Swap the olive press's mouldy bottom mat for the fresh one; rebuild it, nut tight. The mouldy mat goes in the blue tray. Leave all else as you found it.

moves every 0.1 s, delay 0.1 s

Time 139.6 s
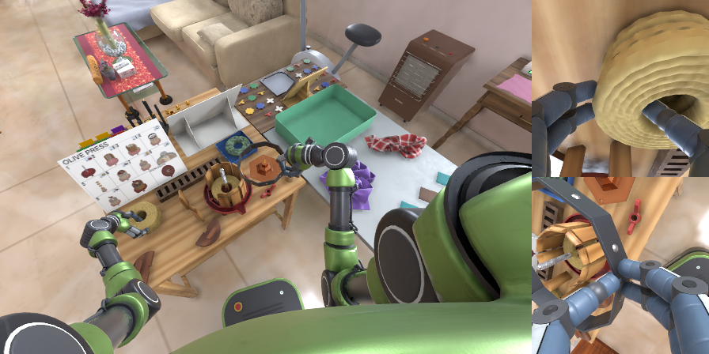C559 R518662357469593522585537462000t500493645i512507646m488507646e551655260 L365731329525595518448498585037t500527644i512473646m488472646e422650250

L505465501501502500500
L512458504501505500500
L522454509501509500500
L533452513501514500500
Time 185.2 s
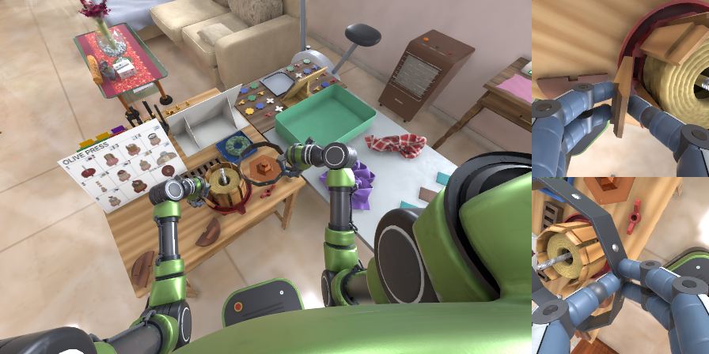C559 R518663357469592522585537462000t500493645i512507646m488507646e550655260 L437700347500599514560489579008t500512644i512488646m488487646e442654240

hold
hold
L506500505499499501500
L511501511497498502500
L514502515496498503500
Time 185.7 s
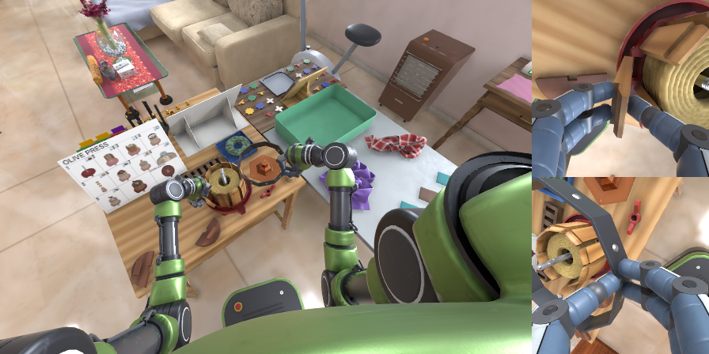C559 R518662357469592522585537462000t500493645i512507646m488507646e550655260 L438700348500599513559489580008t500512644i512488646m488487646e442654241

L514503515496498503500t500480490m500519491
L510504510
L505505505
L502505499
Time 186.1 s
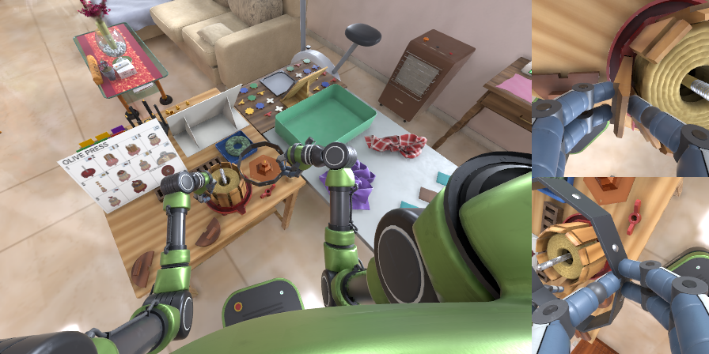C559 R518663357469593522585537462000t500493645i512507646m488507646e550655260 L442702352497600509558495581008t500512644i512488646m488487646e442653246

L501504497500500500500
L501502498498500500500
L501501502496500501500
L501501506495500501500
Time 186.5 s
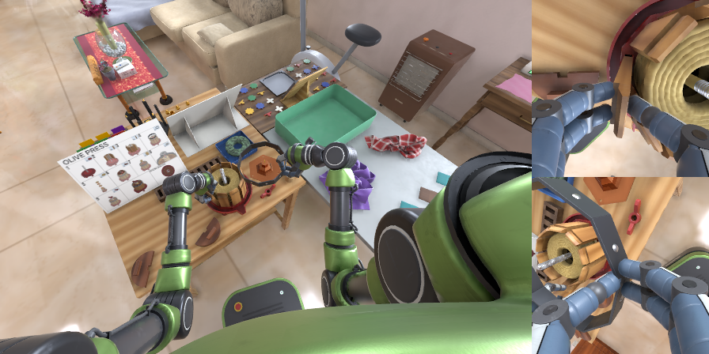C559 R518662357469592522585537462000t500493645i512507646m488507646e550655260 L442703352497600508558496581008t500512644i512488646m488487646e443653247

L501502506494500501500
L501501506494500501500
L501501506494501501500
L501501506494501501500
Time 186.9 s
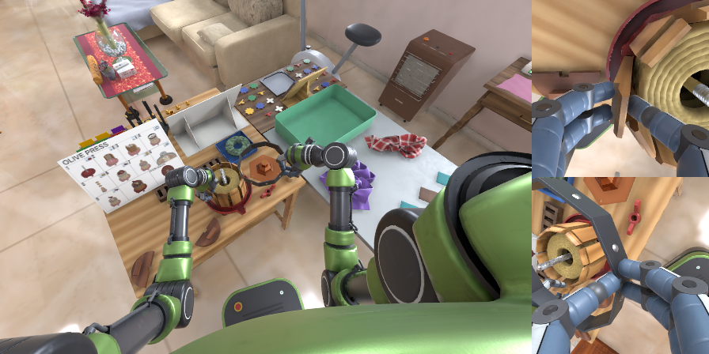C559 R518663357469593522585537462000t500493645i512507646m488507646e550655260 L442704354495600501558502581008t500512644i512488646m488487646e442652252

L501502506494500501500
L501502506494500501500
L501502505495500501500
L501501504
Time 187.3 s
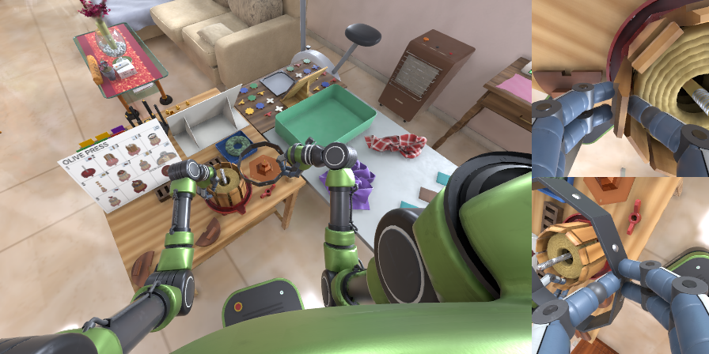C559 R518663357469592522585537462000t500493645i512507646m488507646e550655260 L443705356494600494558508581008t500512644i512488646m488487646e442650258

L501500501498500500500
Lt500480491i500521490
hold
hold
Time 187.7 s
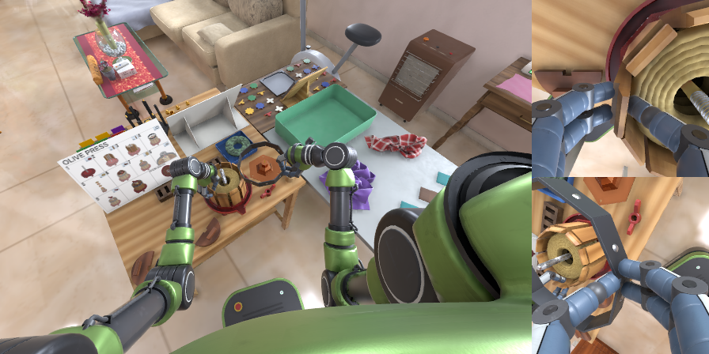C559 R518663357469592522585537462000t500493645i512507646m488507646e550655259 L443705357494599491558511581008t500513644i512488646m488487646e442649261

L499504499
L499508499
L500508499
L500504499
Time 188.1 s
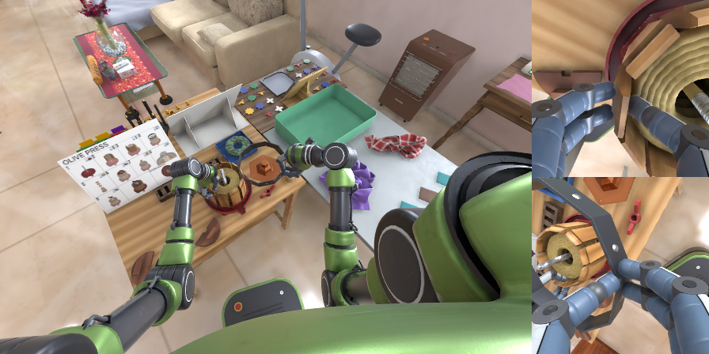C559 R518663357469592522585537462000t500493645i512507646m488507646e550655260 L443707357494599491558511581008t500513644i512488646m488487646e442649261

hold
hold
hold
Lt500490496i500511496m500510496
Lt500501500i500501500m500501500
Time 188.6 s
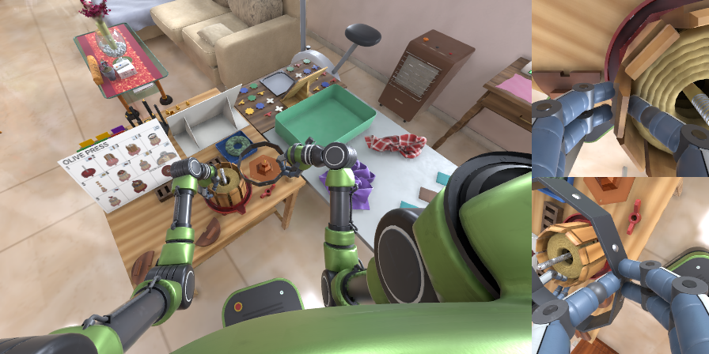C559 R518663357469592522585537462000t500493645i512507646m488507646e550655260 L443707358494599492558510581008t500512644i512488646m488487646e442649262

Lt500502500i500499500m500499500
Lt500503500i500498499m500498499
Lt500505500i500497499m500497499
Lt500505501
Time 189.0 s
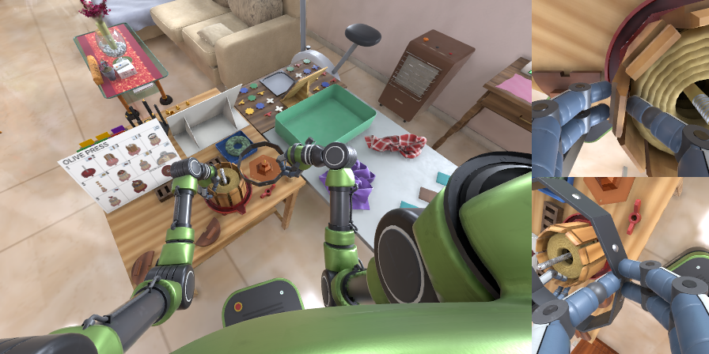C559 R518663357469592522585537462000t500493645i512507646m488507646e550655260 L443707357494599492558510581012t500513643i512484646m488484646e442649262

Lt500506502m500498500
Lt500506502m500499500
L500498499t500507502
L500491499t500508502
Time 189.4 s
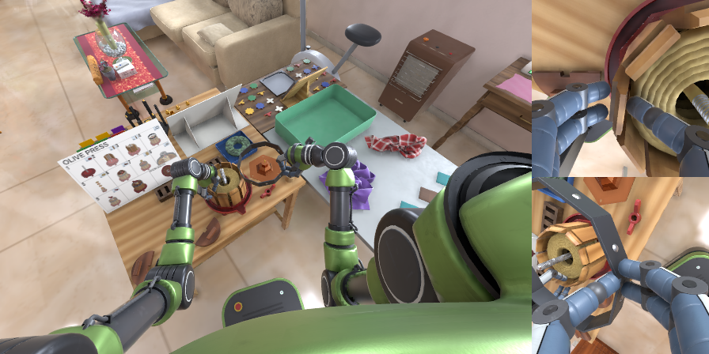C559 R518662357469592522585537462000t500493645i512507646m488507646e550655260 L443707357494599492558510581015t500514643i512483646m488482646e442649262

L500482499t500507502
L500471499t500503501i500499500
L498465496t500500501i500500501
L494465492501500501500t500495499i500503500m500502500
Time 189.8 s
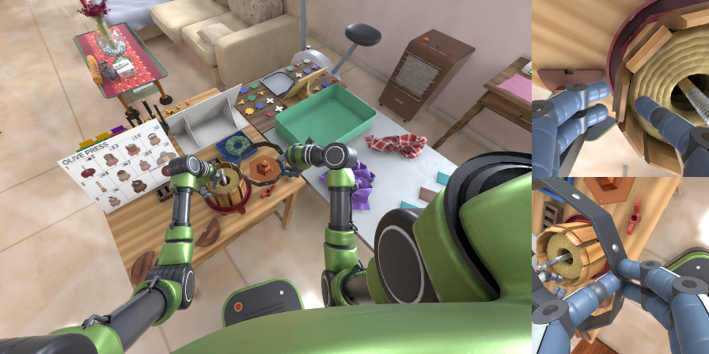C559 R518663357469593522585537462000t500493645i512507646m488507646e550655259 L443701357494599492558510581022t500522645i512482646m488482646e442649261

R494500501500498501500 L485473484502500501500t500499500i500501500m500500501
R482505506500494502500 L474484474504500501500i500499500m500499501
R467510513500490503500 L463496465505500501500t500501501
R455514518499486504500 L457505459506500502500
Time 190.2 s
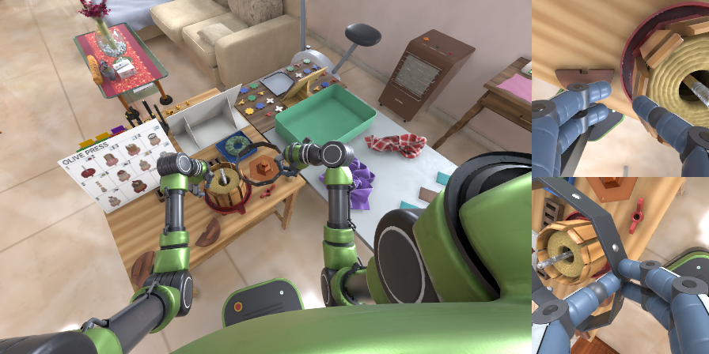C559 R513664359467592520586538466000t500493645i512507646m488507646e550655263 L436693351493600496558508581021t500520645i512483646m488482647e441652254

R447516522499483504500 L455514457507500502500i500499500
R443518524499482504500 L457523457507500503500
R442518524499481504500 L459531459507500503500
R442518524499482505500 L462537462507500503500
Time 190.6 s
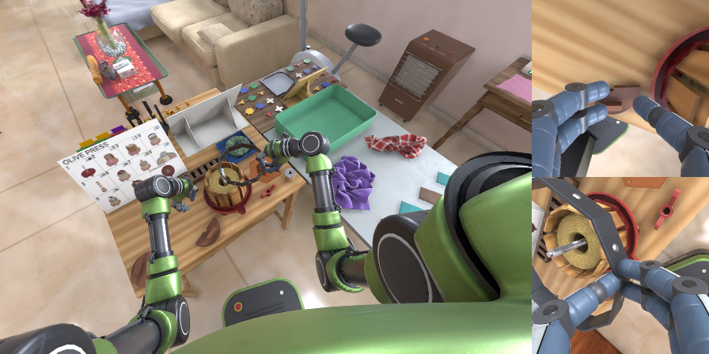C559 R498670366462592512590540481000t500493645i512507646m488507646e549654273 L423698339491600503558503581021t500520646i512482646m488481647e441654242

R448519522499483505500 L466538466507500502500
R457521518499486504500 L471535470506500502500
R471525512499490503500 L478526477
R484529506 L488515486
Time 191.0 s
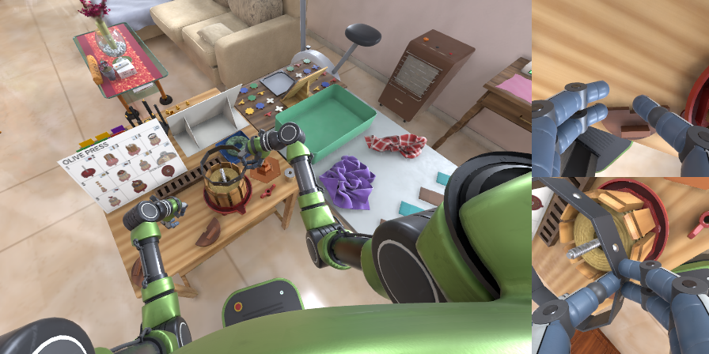C559 R481677373458591503591542497000t500493645i512507646m488507646e544651287 L412710328489599510558498581021t500520646i512482646m488481647e444655230

R494533502 L495506493501500501500
R499534500
R501528498
R501517498
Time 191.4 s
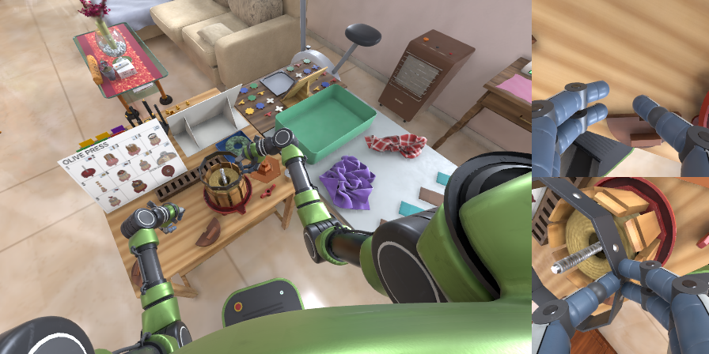C559 R478688374457590501590543499000t500493645i512507646m488507646e542650290 L409713326488599511558498581021t500520646i512482646m488481647e445655228

hold
hold
hold
hold
R500505499500500502500
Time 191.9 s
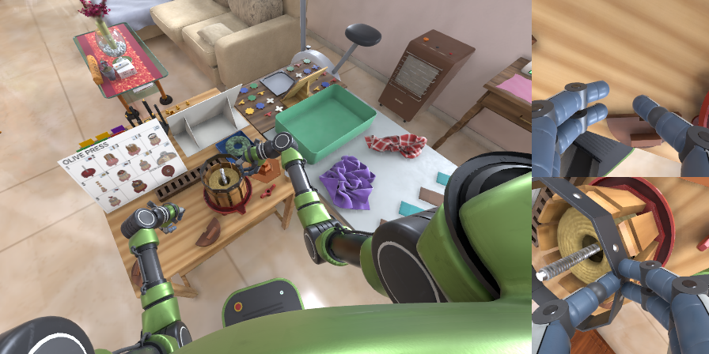C559 R478692374457590501590543499000t500493645i512507646m488507646e542650290 L410713326488599511558498581021t500520646i512482646m488481647e445655228

R500512499500499503500
R500515499
R501514499
R501512499
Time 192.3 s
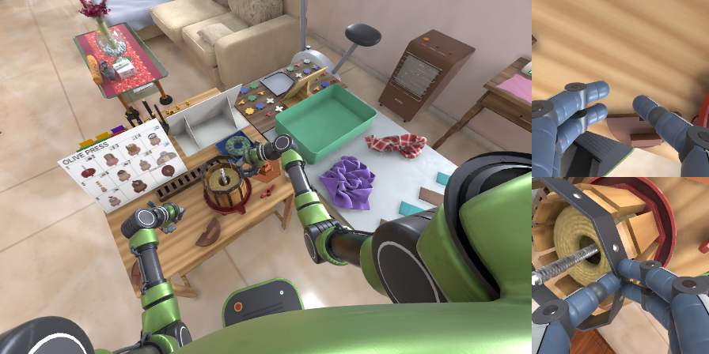C559 R478695374456590501590544500000t500493645i512507646m488507646e542650290 L409713326488599511558498581021t500520646i512482646m488481647e445655228

R501511499
R501510499500500501500
R501510499
R501507499
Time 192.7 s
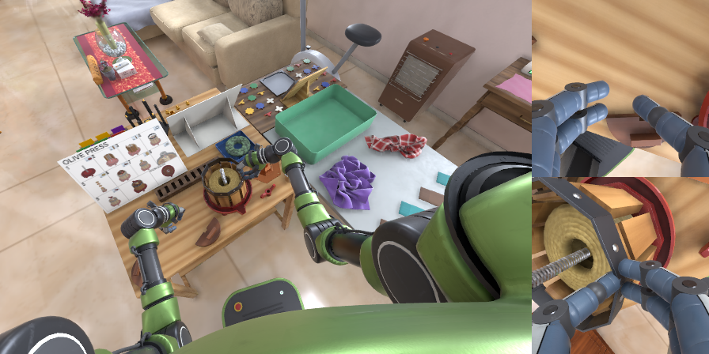C559 R478699374456590501590544500000t500493645i512507646m488507646e542650290 L409713326488599511558498581021t500520646i512482646m488481647e445655228

hold
hold
hold
R501499499500500500500t500518490i500488495m500486493 L494502492501504502500
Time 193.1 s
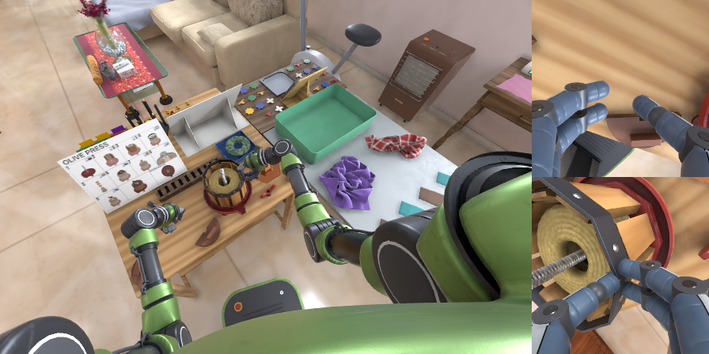C559 R478702374456590501590544500000t500493645i512507646m488507646e542649290 L409713326488599511558498581021t500520646i512482646m488481647e445655228

R501498499t500506497i500496498m500495498 L486504483501510504500
R501492499t500499500i500501500m500501500 L477508474501515505500
R502484498t500498500i500502500m500502500 L472509469501519507500
R503475499t500497500i500504500m500504500 L469511466501521507500
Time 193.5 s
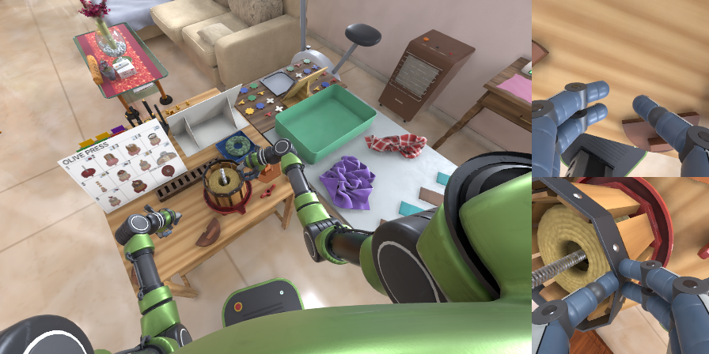C559 R478701374456590501590544500000t500491645i512508646m488508646e542649291 L404715321485598514567500574021t500520646i512482646m488481647e446655227

R504471500t500500499i500500499m500500499 L469511464501522508500
R507478504500504500500t500493500i500507500m500506500 L469512464500522508500
R511489509500508500500t500485501i500515501m500515501 L468512464500522508500
R518504516500514500500t500477501i500523501m500523501 L468512464500522508500
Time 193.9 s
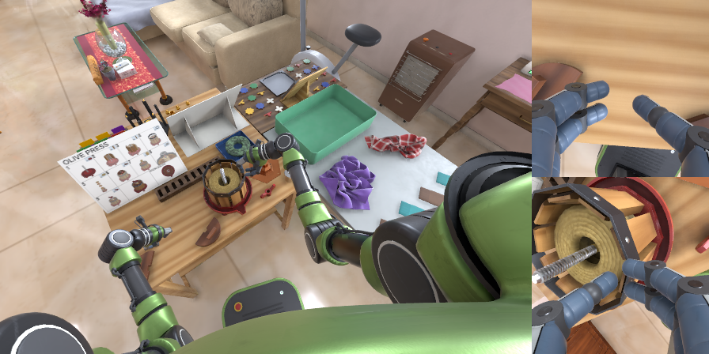C559 R480693375456590502590544498008t500487645i512512646m488512646e542650290 L394718310481596519583505555021t500520646i512482646m488481647e448655226

R525513522500519500500t500474500i500526501m500525501 L468511464500522508500
R529519526500522500500t500481499i500519500m500520500 L468511464500522508500
R531521527500523500500 L468511465501522509500
R529520525500521500500i500505500 L468511464501522509500
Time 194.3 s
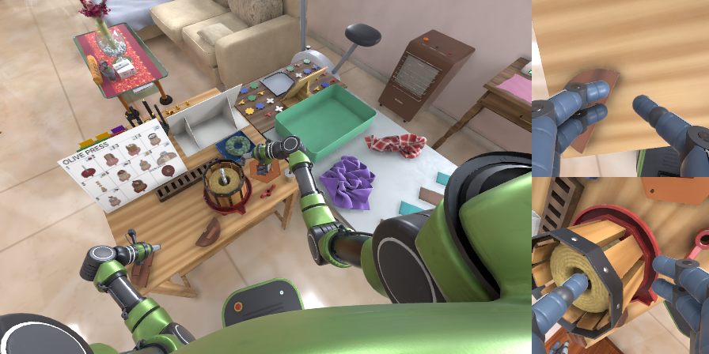C559 R489698384457590512587544476064t500459645i512540647m488540647e545650288 L381723297478594527594514530021t500520646i512482646m488481647e447655228

R525517521500519500500 L468511465501521508500
R516511514 L471510468500519507500
R508505507501507500500 L476509473500516506500
R503501502 L484505482499511505500
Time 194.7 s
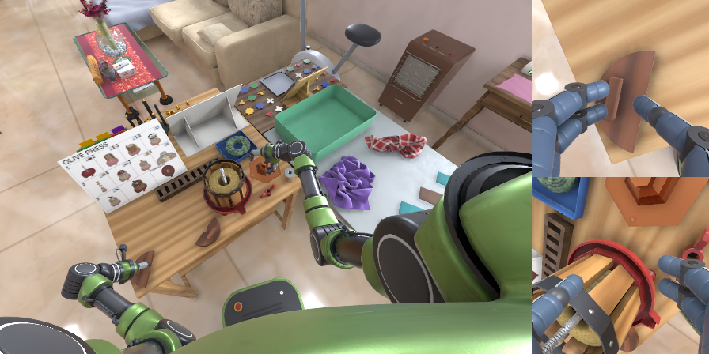C559 R495702390460590518581544462067t500457645i512542647m488542647e546651288 L372726286477591533597522508021t500520646i512482646m488481647e444655230

L492502490
L498500496499502501500
hold
hold
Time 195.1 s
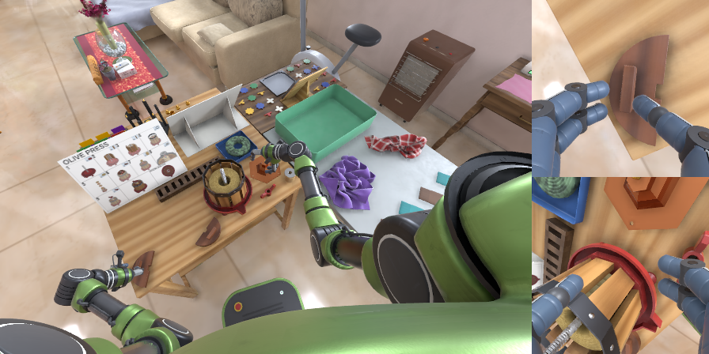C559 R495702390460590519581544462067t500457645i512542647m488542647e546651288 L370727284477591534597524503021t500520646i512482646m488481647e443655230

hold
L499507498500500496500
L498516498500501491500
L498523498501501489500
L499526499501501490500
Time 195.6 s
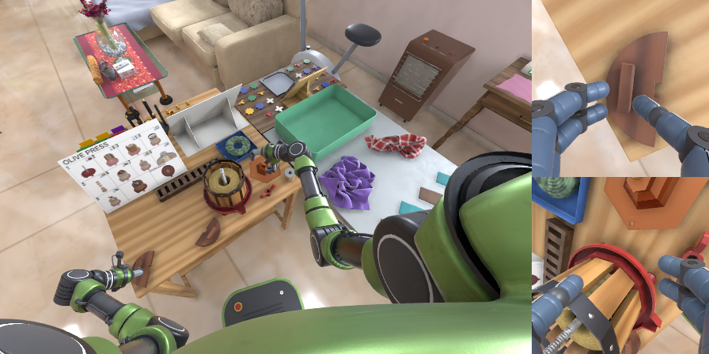C559 R495702390460590519581544462067t500457645i512542647m488542647e546651288 L369730284482592534598519502021t500520646i512482646m488481647e440655232

L500523499500501493500
L500518500t500495500i500504500m500504500
L501511500t500494500m500505500
L501506500t500494500i500505500m500505500
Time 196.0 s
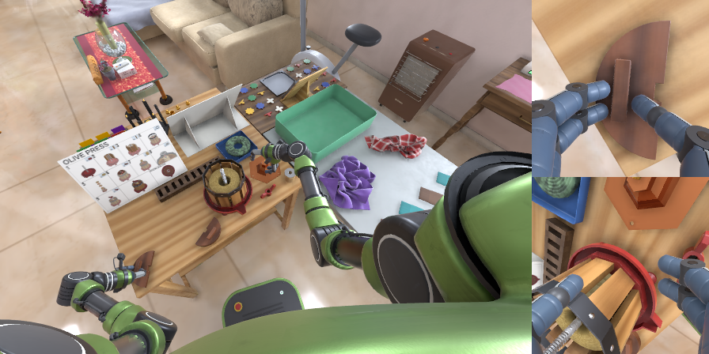C559 R495702390460590519581544462067t500457645i512542647m488542647e546651287 L369738284490593534599511501015t500516646i512484646m488484647e433654234

Lt500494500i500505500m500505500
Lt500499500i500499500m500505500
Lt500495498i500503499m500504499
Lt500487494i500510496m500509496
Lt500480490i500516493m500515493
Lt500479489i500517493m500516492
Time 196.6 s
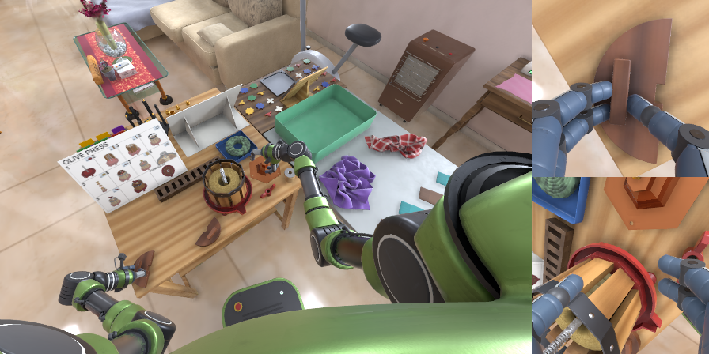C559 R495702390460590519581544462067t500457645i512542647m488542647e546651288 L369739284489593534599511501009t500512645i512486646m488487647e432654235

Lm500516493
hold
L500495499
L500490499501500501500
L500481499501500505500
L502472501500500509500
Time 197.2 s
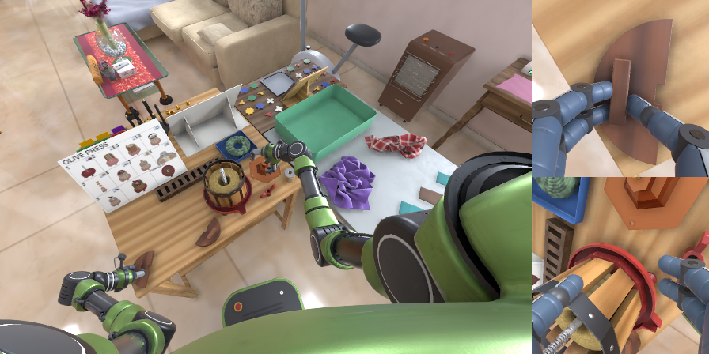C559 R495702390460590519581544462067t500457645i512542647m488542647e546651287 L369738284489593534599511501008t500512645i512486646m488487646e434654234

L504466509501502511500
L506463519503504511500
L508463534505508510500
L510463546506510509500
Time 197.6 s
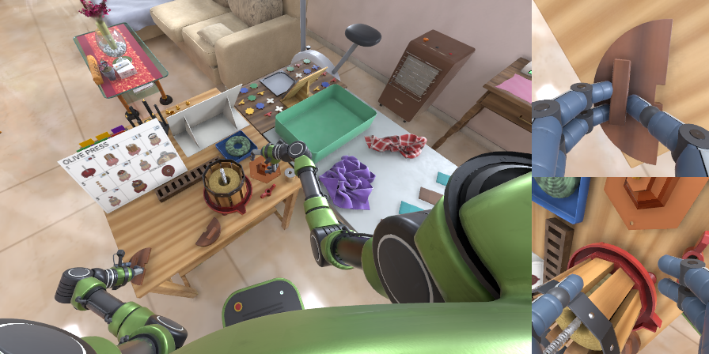C559 R495702390460590519581544462067t500457645i512542647m488542647e546651288 L370728286480591535598521500008t500512645i512486646m488487646e440655232

L511464555507512508500
L511463558508513508500
L512463559508513508500
L512463558508513507500
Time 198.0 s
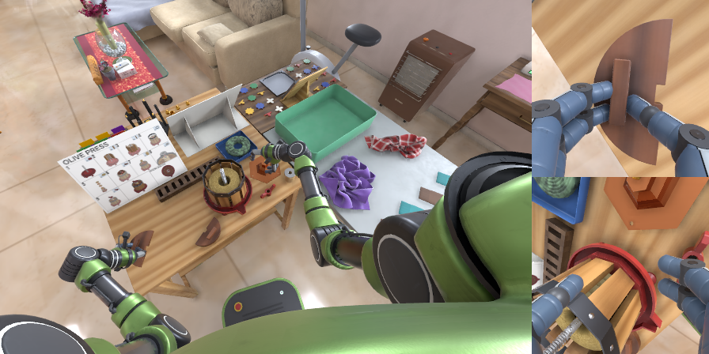C559 R495702390460590519581544462067t500457645i512542647m488542647e546651287 L373715306476586545594533488008t500512645i512486646m488487646e440655233

L512463558506513505500
L511463559504514503500
L511463559501514501500
L512463560500513501500
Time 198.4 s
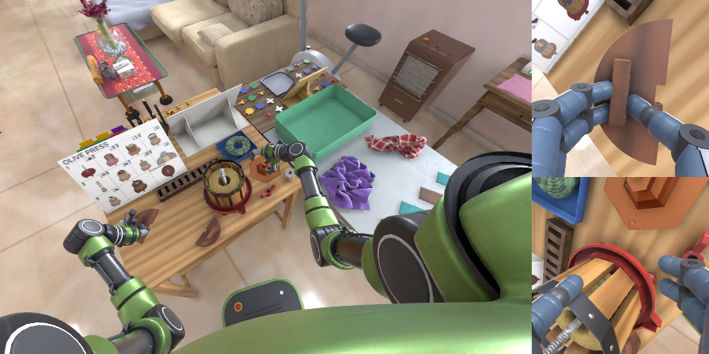C559 R495702390460590519581544462067t500457645i512542647m488542647e546651287 L376704323477582553589539478008t500512645i512486646m488487646e436654238

L516464559500513501500t500481491i500517493m500517493
L522467558500513500500
L531472555499514500500
L540477551497515499500
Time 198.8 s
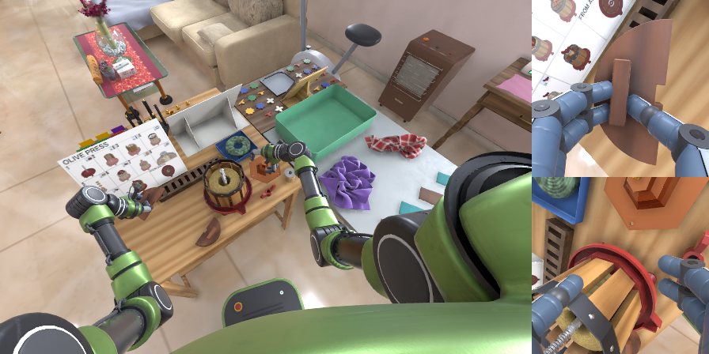C559 R495702390460590519581544462067t500457645i512542647m488542647e546651287 L383692345486582556584540463008t500512645i512486646m488487646e427650254

L549485545496515499500
L556491541495515498500
L560495537495514498500
L562497535494513498500
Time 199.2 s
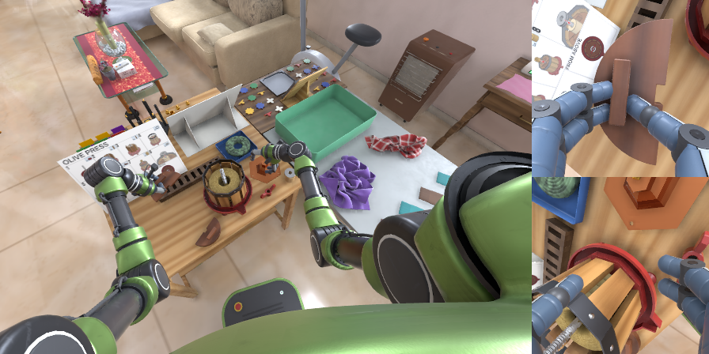C559 R495702389460590519581544462067t500457645i512542647m488542647e546651287 L396688359495584554578537449008t500512645i512486646m488487646e426647262

L562498533494513499500
L562498533494513499500
L562498533495513498500
L562498533495513498500
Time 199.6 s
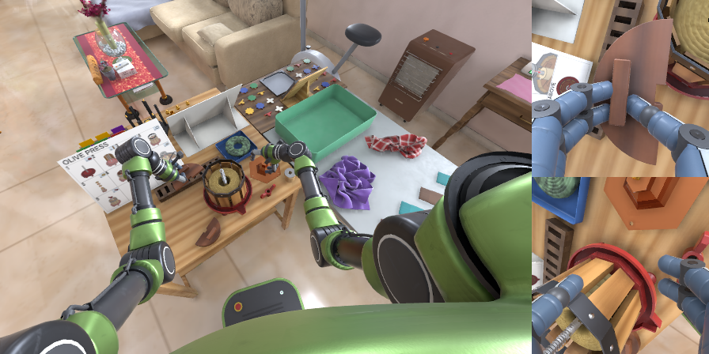C559 R495702389460590519581544462067t500457645i512542647m488542647e546651287 L419687372505588547569531434008t500512645i512486646m488487646e431641277

L559498531495513498500
L554499527495512499500
L543502514496509499500
L532505502
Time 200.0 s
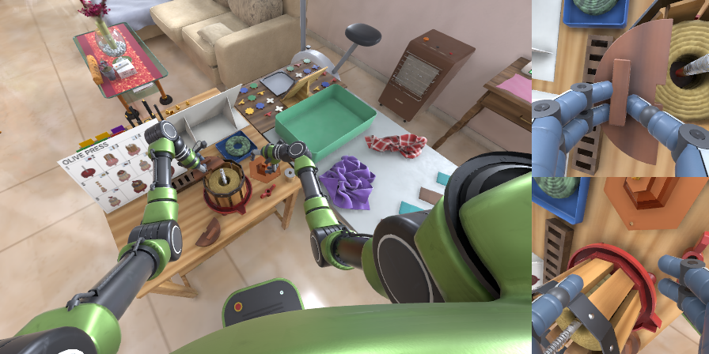C559 R495702389460590519581544462067t500457645i512542647m488542647e546651287 L437687381512590541560526424008t500512645i512486646m488487646e434635286

L519505495
hold
hold
hold
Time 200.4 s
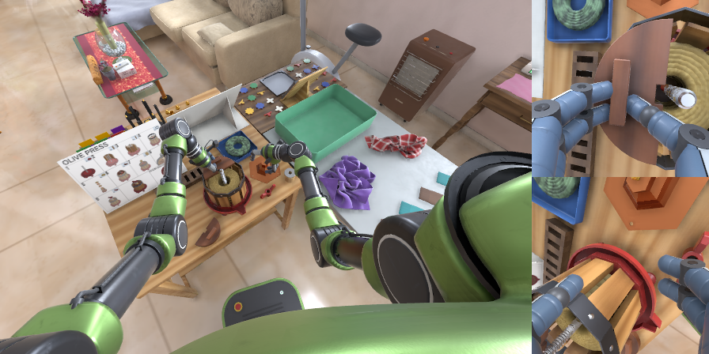C559 R495702389460590519581545462067t500457645i512542647m488542647e546651287 L445689382514591539557525421008t500512645i512486646m488487646e437634288

hold
L501505496499500498500
L502511493498500497500
L502516492495499495500
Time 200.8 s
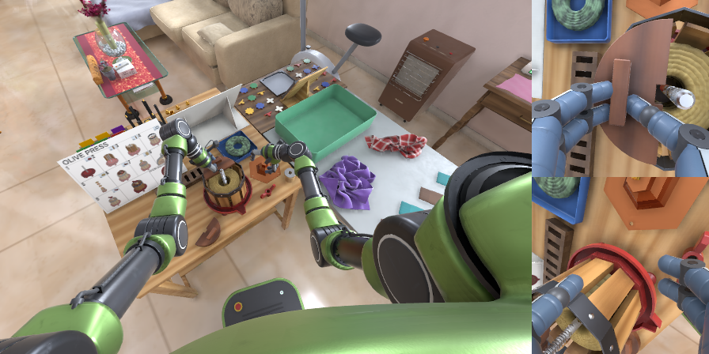C559 R495702389460590519581544462067t500457645i512542647m488542647e546651287 L445690381515591538557524421008t500512645i512486646m488487646e437634288

L501519495493499494500
L500519497493500494500
L500519499494500496500
L500518498
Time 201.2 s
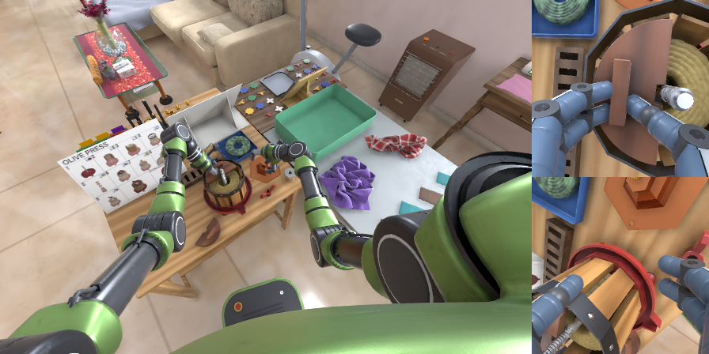C559 R495702389460590519581544462067t500457645i512542647m488542647e546651287 L446697380520593532558514420008t500512645i512486646m488487646e436631292

L500516498498500499500
L500511498
hold
hold
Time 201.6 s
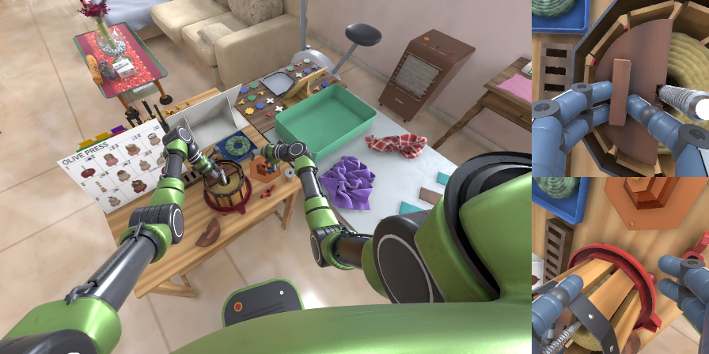C559 R495702389460590519581544462067t500457645i512542647m488542647e546651286 L446702380522593529559511420008t500512645i512486646m488487646e435629293

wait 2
Lt500491497i500509497m500509497
Lt500499500i500501500m500501500
Lt500501500i500499500m500498500
Lt500502500i500497500m500497500
Lt500503499i500497499m500497499
hold
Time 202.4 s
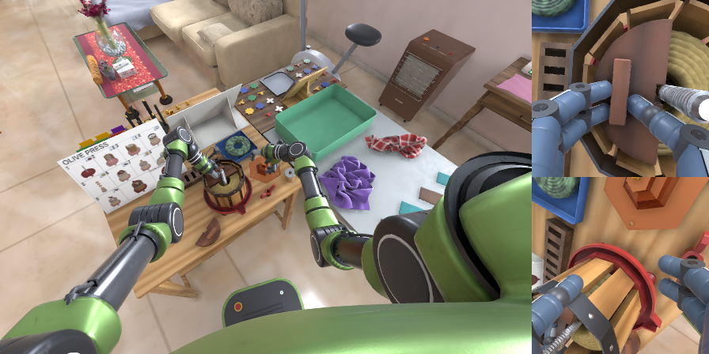C559 R495702389460590519581544462067t500457645i512542647m488542647e546651287 L446702380522593529559511420013t500514645i512484647m488485647e435629294

Lt500503500i500499500m500498500
hold
L500495499t500502501
L500488499
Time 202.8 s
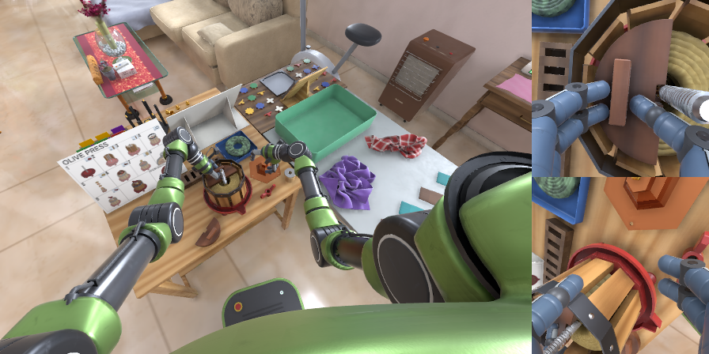C559 R495702389460590519581544462067t500457645i512542647m488542647e546651287 L446702380522593529559511420018t500517645i512482646m488483646e435629294

L499478500503500502500t500501500
L496469501507500505500t500501500
L495466500511502507500t500501500i500499500m500499500
L495470497514504507500t500501500
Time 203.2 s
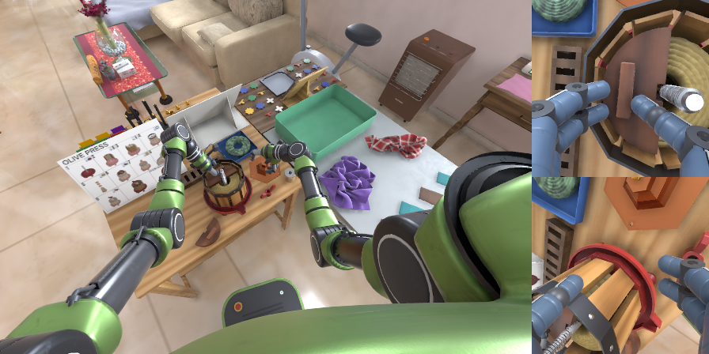C559 R495702389460590519581544462067t500457645i512542647m488542647e546651286 L445694381518592535558519420019t500519645i512482646m488482646e436633289

L496479490519509507500
L497489480524516507500
L497496472529522508500
R500499499 L498500466532526508500
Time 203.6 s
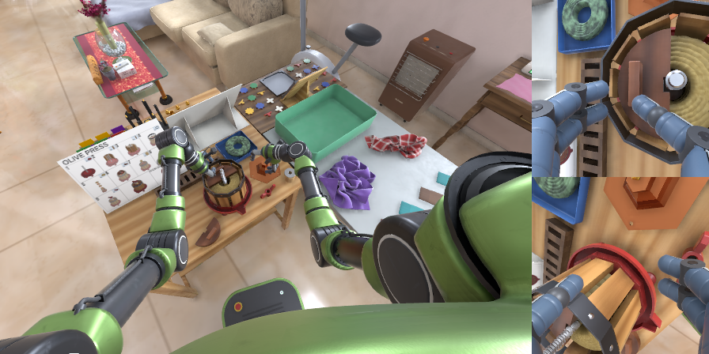C559 R495702389460590519581545462067t500457645i512542647m488542647e546651287 L444688378517584551546539420021t500519645i512481646m488482646e437640280

L498501463531528509500
L497501460526530511500
L497500459518533514500
L498500458510535518500
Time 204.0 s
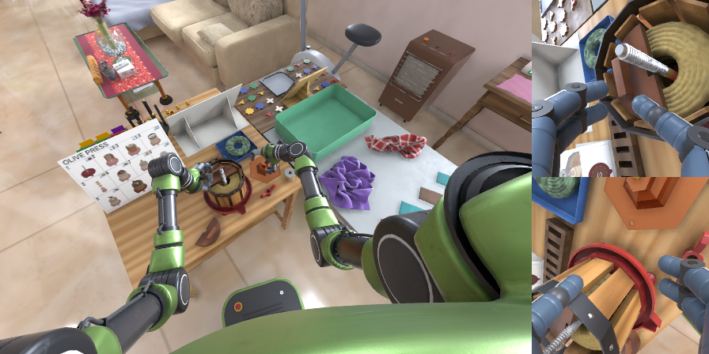C559 R495702390460590519581545462067t500457645i512542647m488542647e546651287 L443688365531566569510570429021t500519645i512481646m488482646e440651255

L498499457504537521500
L499499455501538523500
L499502454499538524500
L499506455499537524500
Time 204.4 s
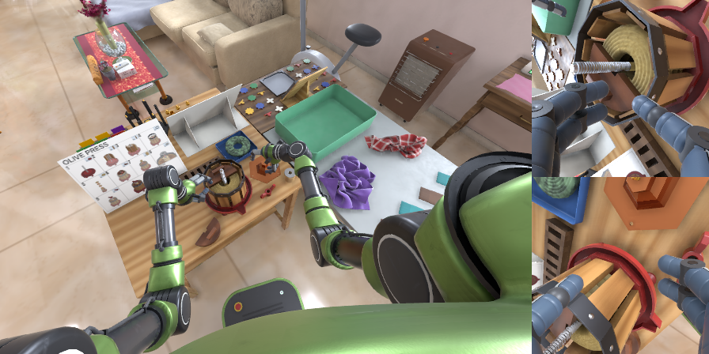C559 R495702390460590519581544462067t500457645i512542647m488542647e546651287 L442688352540571558469570436021t500519645i512481646m488482646e441653248

L499512460497538522500
L499517467493539518500
L499523475489540515500
L499530481487540513500
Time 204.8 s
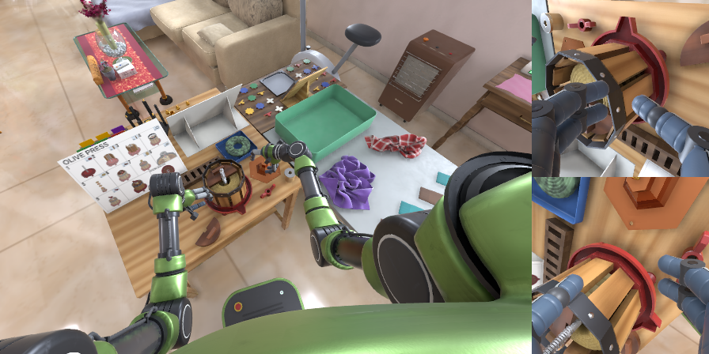C559 R495702390460590519581545462067t500457645i512542647m488542647e546651288 L442693339543583537430556456021t500519645i512481646m488482646e442654243

L499536485486540512500
L500539486485540512500
L500540486485540512500
L501540486485541512500
